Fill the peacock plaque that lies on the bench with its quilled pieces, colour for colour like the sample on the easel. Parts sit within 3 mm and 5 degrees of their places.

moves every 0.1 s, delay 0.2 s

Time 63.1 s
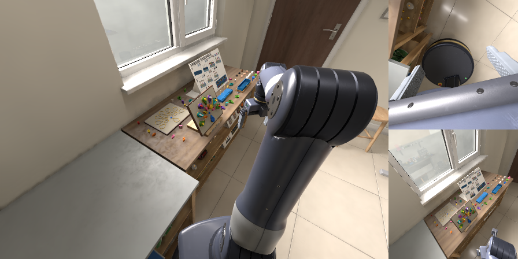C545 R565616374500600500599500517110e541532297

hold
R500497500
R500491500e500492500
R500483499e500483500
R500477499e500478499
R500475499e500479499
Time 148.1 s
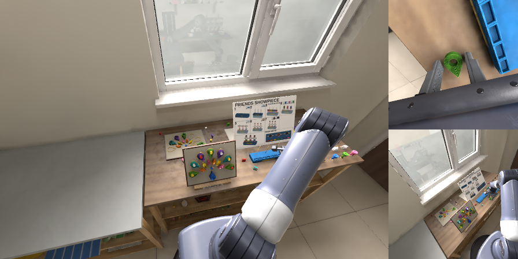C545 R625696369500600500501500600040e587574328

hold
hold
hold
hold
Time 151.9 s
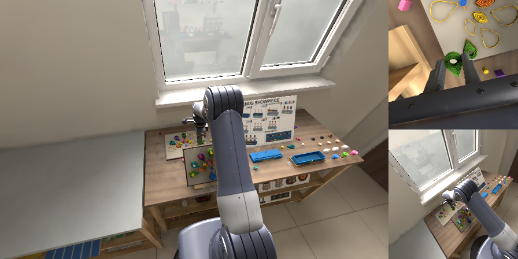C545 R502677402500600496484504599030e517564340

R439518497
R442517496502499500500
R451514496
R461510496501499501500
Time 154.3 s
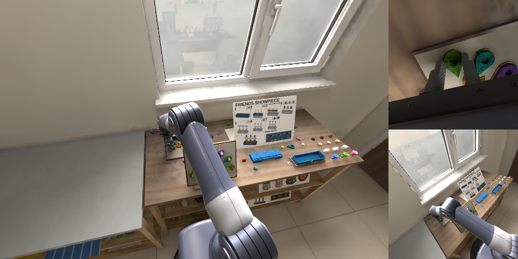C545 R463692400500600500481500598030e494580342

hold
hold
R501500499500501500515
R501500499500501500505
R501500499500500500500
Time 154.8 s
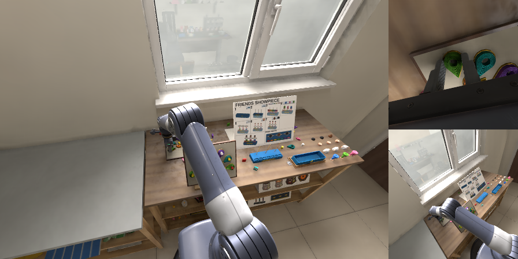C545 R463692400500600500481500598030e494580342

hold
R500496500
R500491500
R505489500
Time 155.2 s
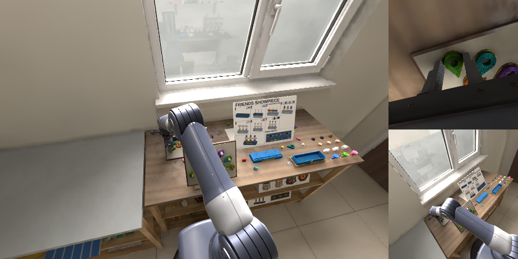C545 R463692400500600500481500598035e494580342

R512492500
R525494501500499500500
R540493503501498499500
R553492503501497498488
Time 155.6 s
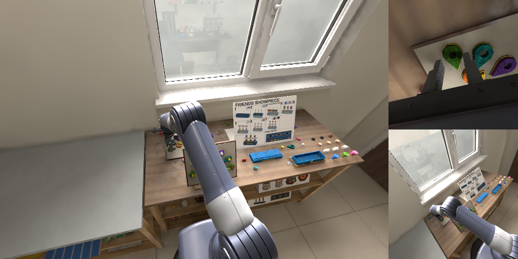C545 R469689400500600500480500598035e498576342

R561492502501495497500
R564493501500493496500
R565495501499492495500
R565497500499492496500
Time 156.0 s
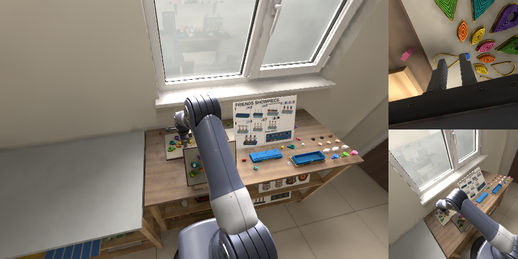C545 R494686402504600501473500596023e510569342

R564497499498492497500
R564498499497489499500
R563500500497486502500
R562502499499483504500
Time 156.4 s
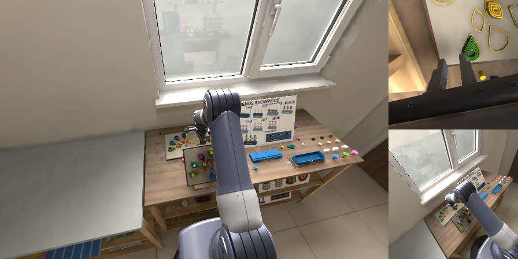C545 R521685402507600499460504592023e524566343

R560504497500480504500
R552505493501482503500
R540505488501487503500
R526504487501493501500
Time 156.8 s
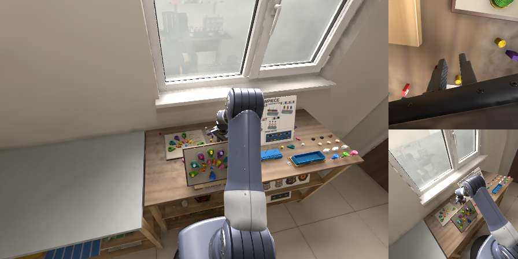C545 R546687400501600499437502578023e540566344

R515502490501497500500
R506501493
hold
hold
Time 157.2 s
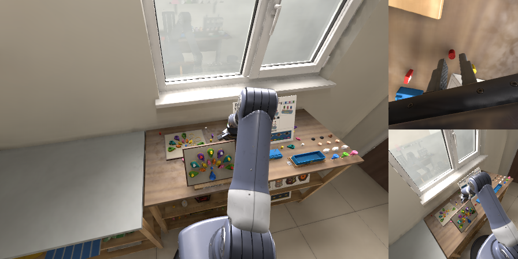C545 R554688396500600500432500573023e545565342

hold
hold
hold
R499500499
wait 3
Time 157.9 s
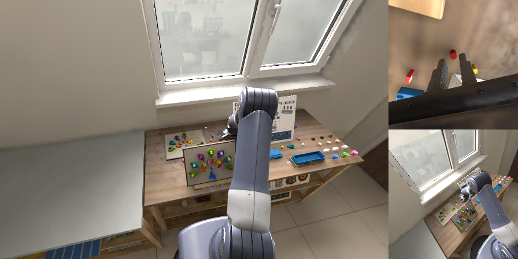C545 R554689396500600500432500573023e545565342

R499506499
R499513499
R499513499
R500509499
R500504499
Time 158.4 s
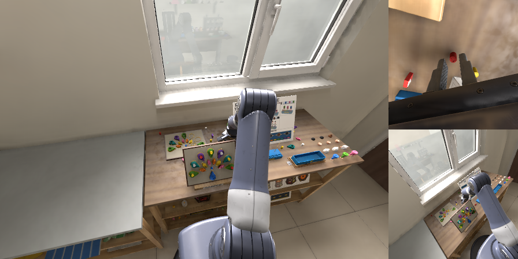C545 R554692396500600500432500573023e545568344

hold
hold
R500499499500500500485
hold
hold
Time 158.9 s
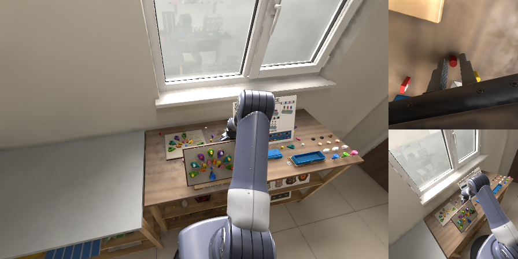C545 R553694396500600500432500573023e545568345

hold
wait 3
R500499499500500500490
hold
hold
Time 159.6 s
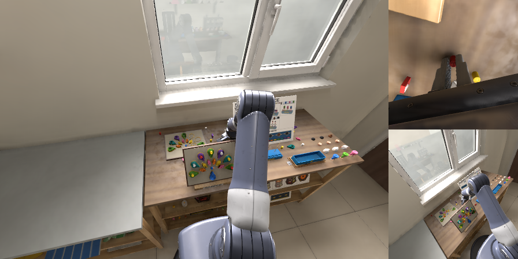C545 R553694396500600500432500573012e545568345

hold
hold
R500494499
R500489500
R500484501
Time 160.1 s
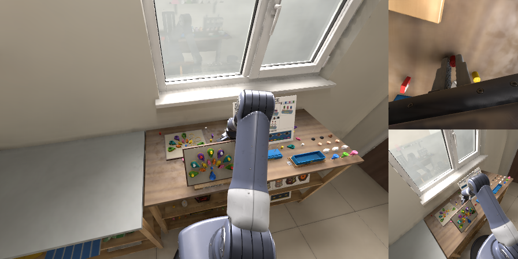C545 R553693396500600500432500573011e545568344

R498483503
R490485513499503501500
R479490523499506500500
R464493523503512497500
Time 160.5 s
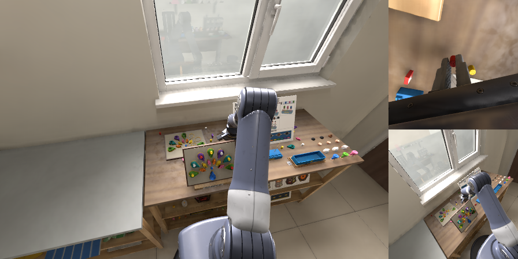C545 R552687399500600499433500575011e544565343

R451493519507520494500
R443494516506526493500
R443497514503528494500
R451500509501523496500
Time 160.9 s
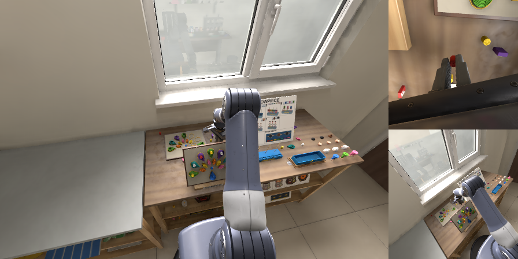C545 R532684408508600504456500590011e530567344

R461502503501516497500
R475503499501508499500
R487502498500503500500
R496500499
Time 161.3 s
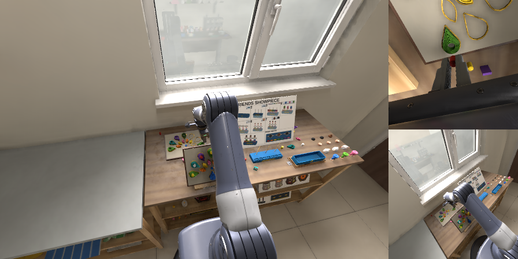C545 R515685410514599503480500598011e519571346

hold
hold
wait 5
R501502499
R501505499
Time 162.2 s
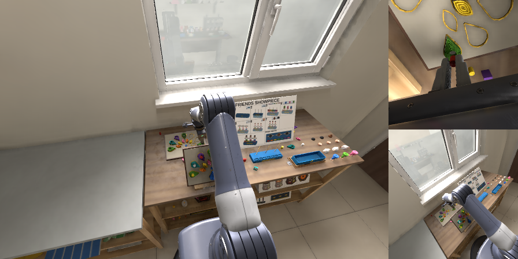C545 R514685410514599502481500598011e518571346

R500506499
R500504499
R499502499
R499502499
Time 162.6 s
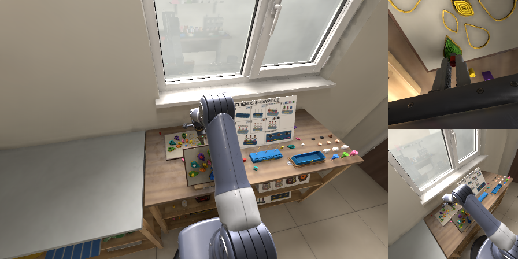C545 R513688410514599502481500598011e518573347

R499502499
R500502499
hold
hold
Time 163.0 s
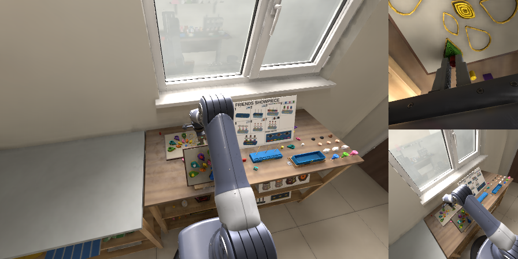C545 R513689410514599502481500598011e517574347

hold
R502499500499500505500
R502500500498500511500
R502502500498500510500
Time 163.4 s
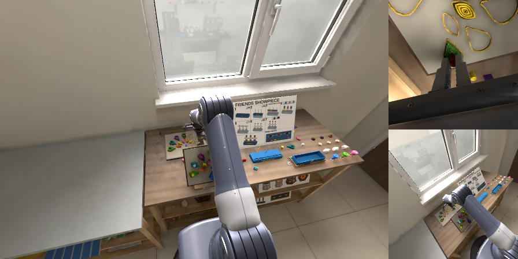C545 R513689410511599502481500598011e519573347

R501503499499500506500
R501503499500500503500
R501503499500500501515
R501502499500500500506
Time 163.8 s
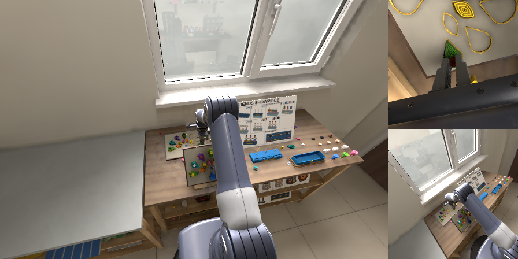C545 R514690410500600500481500598011e522574348

hold
hold
hold
hold
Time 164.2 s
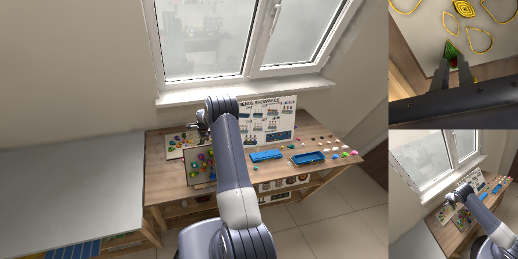C545 R514691410500600500481500598017e522575348

R500492499
R502486499
R515484499500501497500
R531486500500503493505
R547491499501506490500
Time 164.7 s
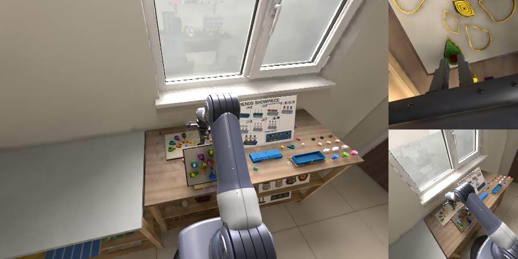C545 R516686410502600500481500598017e523572347

R560495499501507487500
R565498499502507485500
R564501499502507485500
R553504498502505488500
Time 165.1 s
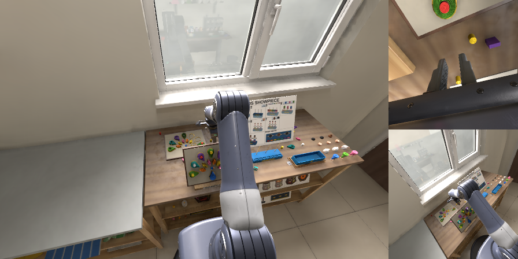C545 R540684410520598500491501600022e530570346

R539506499502504491500
R522506499501503494500
R510506499
R504504499
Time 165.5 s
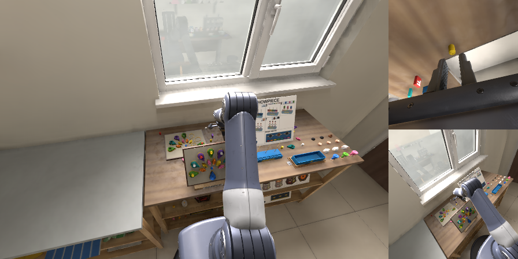C545 R557687409533594501497500600022e535572348

hold
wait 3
R499499499
hold
hold
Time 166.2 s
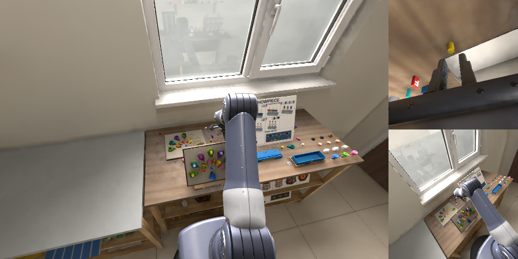C545 R558688409534594501498500600022e536573348

hold
R500507499
R499514499
R499514499
R500508499
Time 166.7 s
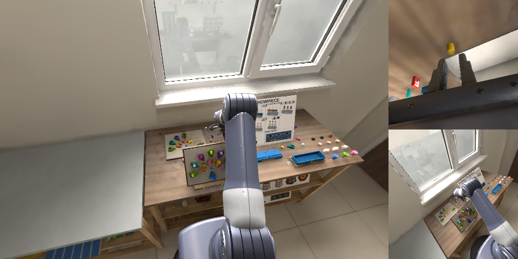C545 R558690409534594501498500600022e536575350

R500504499
hold
hold
R501499499500500500485
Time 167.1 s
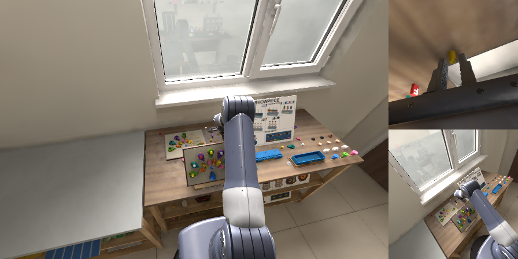C545 R558694409534594501498500600022e536577350

hold
R500499499
hold
hold
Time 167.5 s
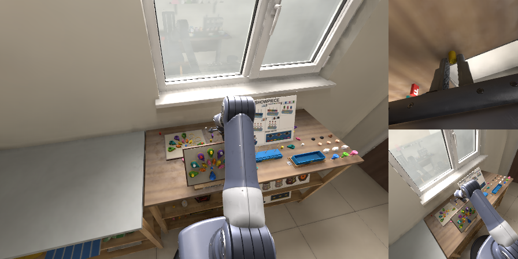C545 R558693409534594500498500600012e536577350

hold
R501493499
R499485500
R489475502501498499500
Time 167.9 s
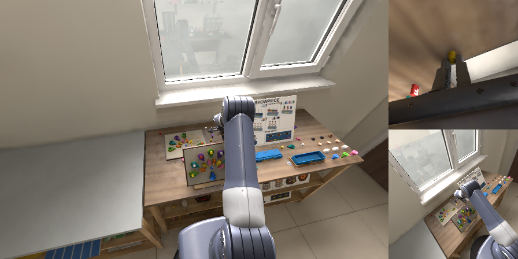C545 R558693409534594500498500600012e536576350

R476470506501496499500
R461475510501493498500
R451486514500491498500
R444492516501491498500
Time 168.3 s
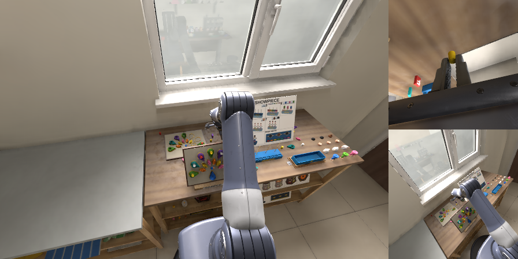C545 R548682412535593504492499600012e530571347

R443497516501491498500
R443499516501490497500
R444500515501490497500
R443499515501491497500
